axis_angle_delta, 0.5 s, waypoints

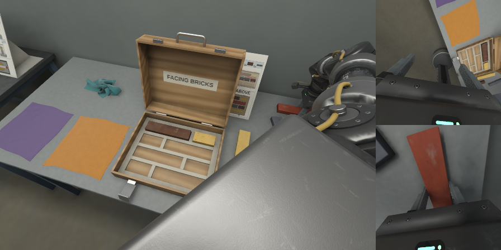R 225 -841 18, 0 0 -100, 60 -80 0, 50. L 566 245 501, 0 0 -100, 0 -100 0, 110. Base. Head -37 54. Camera 108 -44 702, 46 -35 -81, -61 -80 0

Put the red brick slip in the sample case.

right position: 0.0 0.0 1.6; rotation: 0.11 -0.46 0.88 0.7; gripper: 4.0
left position: 0.0 -0.1 0.0
base: 0.0 0.0 0.0
head: 0.1 0.0
